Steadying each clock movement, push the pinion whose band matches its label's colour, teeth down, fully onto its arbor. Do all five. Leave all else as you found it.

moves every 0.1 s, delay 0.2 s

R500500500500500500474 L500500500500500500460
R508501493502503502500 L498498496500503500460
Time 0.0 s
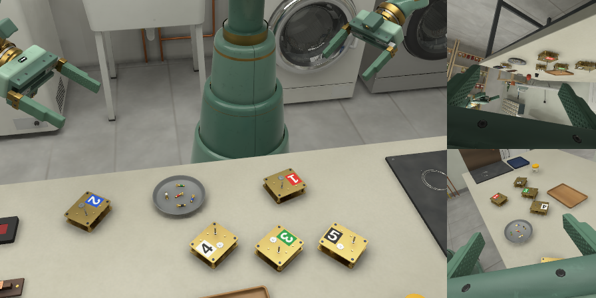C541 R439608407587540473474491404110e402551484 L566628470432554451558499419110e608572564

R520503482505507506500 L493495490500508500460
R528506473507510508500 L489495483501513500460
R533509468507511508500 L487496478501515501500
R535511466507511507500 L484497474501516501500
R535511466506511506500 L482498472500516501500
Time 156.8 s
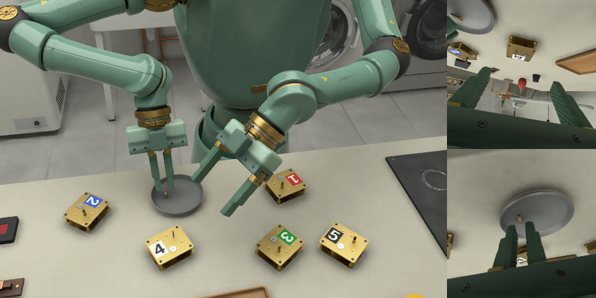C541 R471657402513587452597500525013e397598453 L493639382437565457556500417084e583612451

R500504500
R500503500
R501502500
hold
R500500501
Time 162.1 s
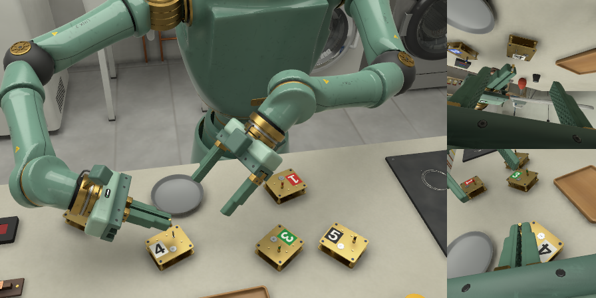C541 R476647374589546500500500400003e403612441 L493639382437565457556500417084e586619445

Re496514499 Le503510490
Re496513499 Le503510491
Re497512499 L500500501e503509491
R501499500e498511499 Le503507492
R501500500e499509499 L500499500500500501500e502506494
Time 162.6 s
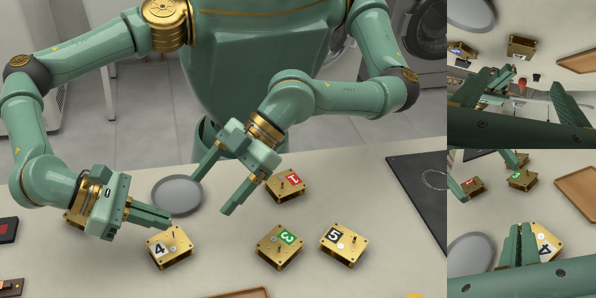C541 R476647374589546500500500400003e401619441 L493639382437565457556500417084e587625440

Re499506499 L500500501e501505496
Le500504497
hold
hold
hold
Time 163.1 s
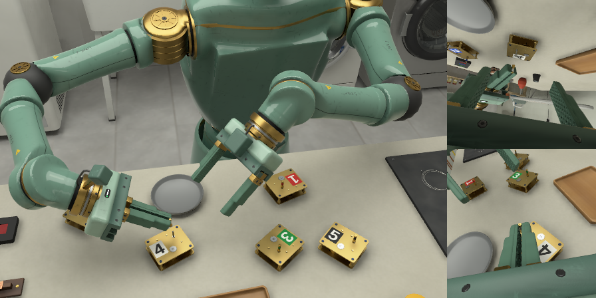C541 R476647374589546500500500400003e400622441 L493639382436564457556500417084e588627438

hold
L500500500
L498501499
R500500501 L491509495
L483519490500501500500
L478526488
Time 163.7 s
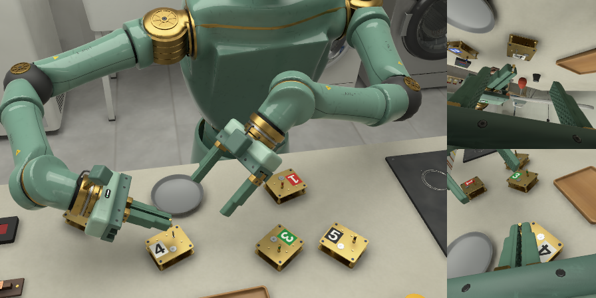C541 R476647374589546500501500400003e400622441 L492640381436564457556500417084e586628438

L478529487
L482528489
L487524492
L491520495
L494514497
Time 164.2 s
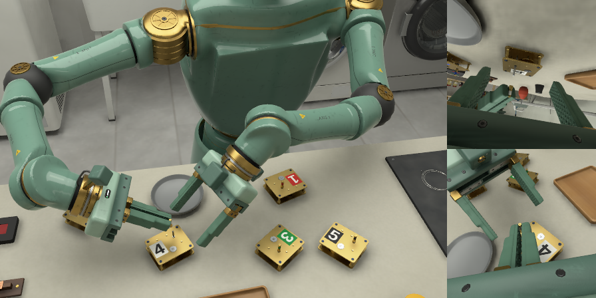C541 R476647374589546500500500400003e400622441 L481656374436564458555501417084e573634439

L497508499
hold
hold
hold
L501499501500500500472
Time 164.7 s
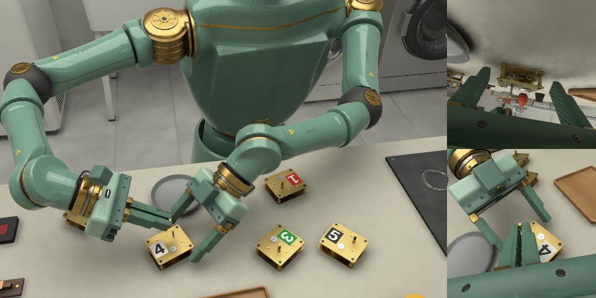C541 R476647374589546500500500400003e400622441 L479660373436564458555500417084e571635440

hold
hold
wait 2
L500499500500500499495
hold
hold
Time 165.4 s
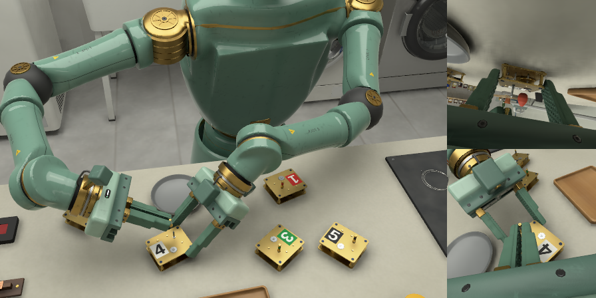C541 R476647374589546500500500400003e400622441 L479660373436564458555501417060e571635440

R501502500
R502504500
R501505500501500499500
R501505500
R501504501
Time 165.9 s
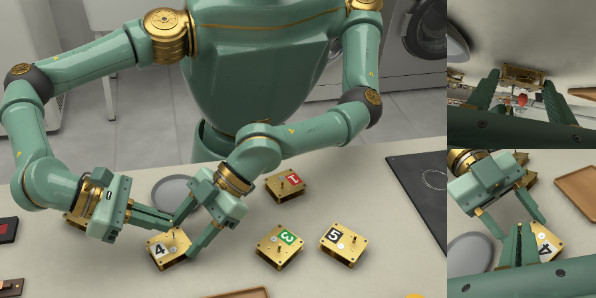C541 R477648374589546500501500400003e401623440 L479660373436565458555500416060e571635440

R500503501
hold
R500500500
hold
hold
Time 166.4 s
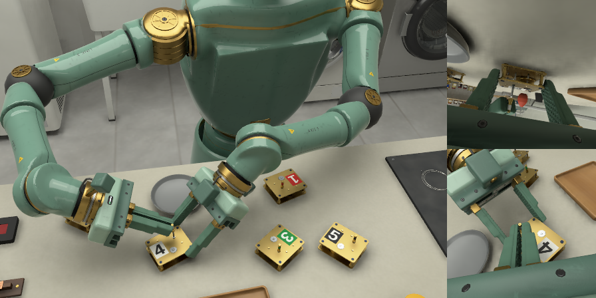C541 R477650374589545501501501400003e401623440 L479660373436565458555500416060e571635440

hold
R500500501
hold
R500500501
R500500501
R500501501
R500502500
R500502500
R500502501
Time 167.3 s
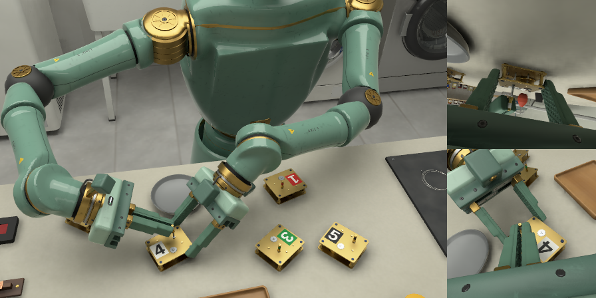C541 R477651374589545501501501400003e401623440 L479660373436565458555500416060e571635440

R500503501
R500504501
R500503500500500500500
hold
hold
